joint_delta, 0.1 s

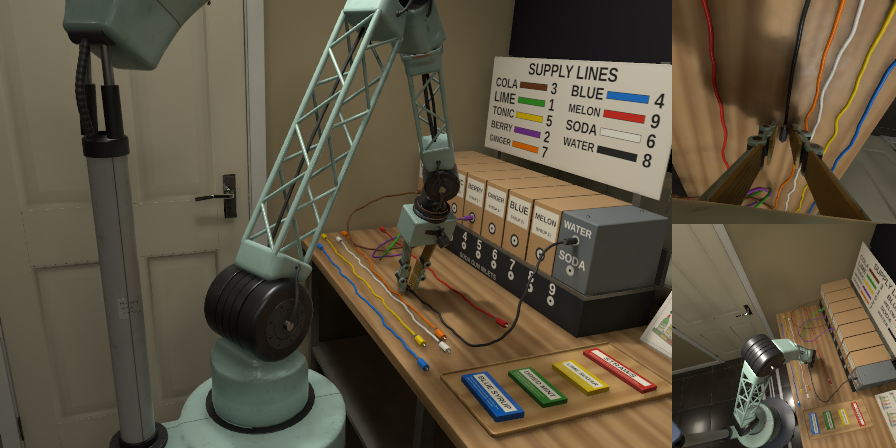R joints 62 27 131 54 22 -114, 405 -486 28, 34 1 -94, -3 100 0, 25. Torso joints 24. Base. Camera -791 156 638, 89 -32 -32, -33 -94 2

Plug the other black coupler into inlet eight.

R500501500500500500475 B500500500
